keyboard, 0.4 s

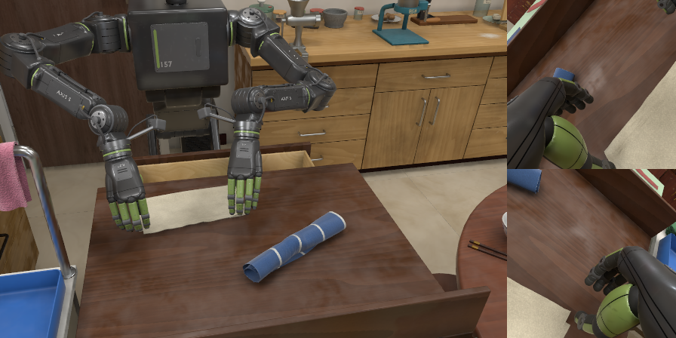R -239 642 792, 8 100 5, 34 2 -94, 36, tips 15 21 124, 21 72 125, 4 72 126, -13 73 122, -27 75 109. L -31 638 867, -3 100 2, 6 -2 100, 84, tips 15 3 124, 21 -96 125, 4 -96 126, -13 -97 122, -28 -97 106. Base. Camera 1496, 1 54 84, 100 -1 0

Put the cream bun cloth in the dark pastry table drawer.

R> a23 r16 w6 k1 q3 l1 L> a18 r12 w4 k1 e14 l1 x1
